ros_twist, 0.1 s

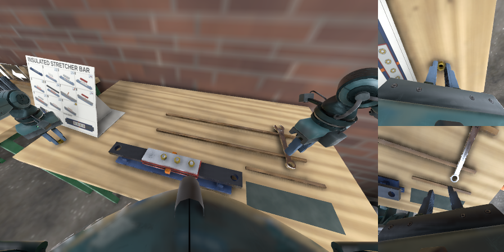R 330 -330 127, 0 0 -100, 26 -97 0, 34. L 453 576 15, 0 0 -100, -77 64 0, 18. Base. Head 0 46. Camera 110 0 458, 70 0 -72, 0 -100 0

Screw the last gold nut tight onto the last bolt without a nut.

right_twist: {linear: {x: 0.000, y: 0.000, z: 0.000}, angular: {x: 0.00, y: 0.00, z: 0.00}}
right_gripper: {position: 0.034}
left_twist: {linear: {x: 0.000, y: -0.010, z: 0.130}, angular: {x: 0.00, y: 0.00, z: 0.00}}
left_gripper: {position: 0.000}
cmd_vel: {linear: {x: 0.000, y: 0.000}, angular: {z: 0.00}}
head: {pan: 0.00, tilt: 0.00}
